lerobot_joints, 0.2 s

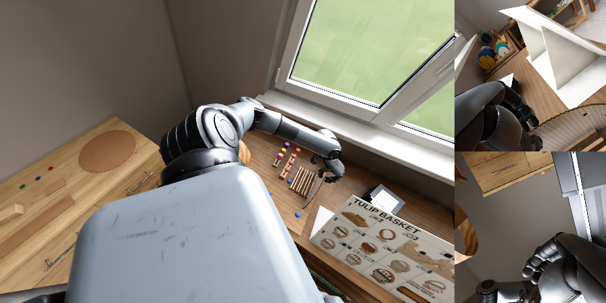R joints 1 31 -47 90 144 -84 133, 249 51 245, 27 81 53, -95 30 3, 18, tips 17 30 123, 25 64 124, 6 64 125, -13 40 67. L joints 40 50 -58 79 84 -39 -32, 615 209 146, 0 1 -100, -59 81 0, 12, tips 17 -33 124, 25 -61 125, 6 -61 125, -13 -41 67. Torso joints 811. Base. Head 71 55. Camera 74 68 814, 19 54 -82, 95 -33 0
{"right_j1.pos": 0.9, "right_j2.pos": 30.9, "right_j3.pos": -46.6, "right_j4.pos": 89.8, "right_j5.pos": 144.0, "right_j6.pos": -84.0, "right_j7.pos": 133.5, "right_grip.pos": 19, "right_thumb_x.pos": 16.6, "right_thumb_y.pos": 29.7, "right_thumb_z.pos": 123.3, "right_index_x.pos": 25.0, "right_index_y.pos": 63.9, "right_index_z.pos": 124.4, "right_middle_x.pos": 5.6, "right_middle_y.pos": 64.1, "right_middle_z.pos": 124.6, "right_ring_x.pos": -13.1, "right_ring_y.pos": 40.3, "right_ring_z.pos": 66.8, "left_j1.pos": 39.5, "left_j2.pos": 49.9, "left_j3.pos": -57.9, "left_j4.pos": 78.8, "left_j5.pos": 83.9, "left_j6.pos": -38.5, "left_j7.pos": -32.1, "left_grip.pos": 12, "left_thumb_x.pos": 17.0, "left_thumb_y.pos": -32.8, "left_thumb_z.pos": 123.9, "left_index_x.pos": 24.8, "left_index_y.pos": -61.4, "left_index_z.pos": 124.8, "left_middle_x.pos": 5.6, "left_middle_y.pos": -60.5, "left_middle_z.pos": 124.6, "left_ring_x.pos": -13.1, "left_ring_y.pos": -40.6, "left_ring_z.pos": 66.9, "t1.pos": 810.5, "forward.pos": 0.0, "left.pos": 0.0, "turn_left.pos": 0.0, "pan.pos": 71.0, "tilt.pos": 55.3}

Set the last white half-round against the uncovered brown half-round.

{"right_j1.pos": 0.9, "right_j2.pos": 30.9, "right_j3.pos": -46.6, "right_j4.pos": 89.8, "right_j5.pos": 144.0, "right_j6.pos": -84.0, "right_j7.pos": 133.5, "right_grip.pos": 20, "right_thumb_x.pos": 16.6, "right_thumb_y.pos": 29.5, "right_thumb_z.pos": 123.3, "right_index_x.pos": 24.9, "right_index_y.pos": 64.4, "right_index_z.pos": 124.4, "right_middle_x.pos": 5.6, "right_middle_y.pos": 64.6, "right_middle_z.pos": 124.5, "right_ring_x.pos": -13.3, "right_ring_y.pos": 40.3, "right_ring_z.pos": 66.3, "left_j1.pos": 39.5, "left_j2.pos": 49.9, "left_j3.pos": -57.9, "left_j4.pos": 78.9, "left_j5.pos": 83.9, "left_j6.pos": -38.5, "left_j7.pos": -32.1, "left_grip.pos": 0, "left_thumb_x.pos": 17.0, "left_thumb_y.pos": -38.5, "left_thumb_z.pos": 123.9, "left_index_x.pos": 23.8, "left_index_y.pos": -55.6, "left_index_z.pos": 124.8, "left_middle_x.pos": 5.6, "left_middle_y.pos": -55.7, "left_middle_z.pos": 124.6, "left_ring_x.pos": -13.1, "left_ring_y.pos": -40.7, "left_ring_z.pos": 66.9, "t1.pos": 810.5, "forward.pos": 0.0, "left.pos": 0.0, "turn_left.pos": 0.0, "pan.pos": 70.9, "tilt.pos": 55.3}
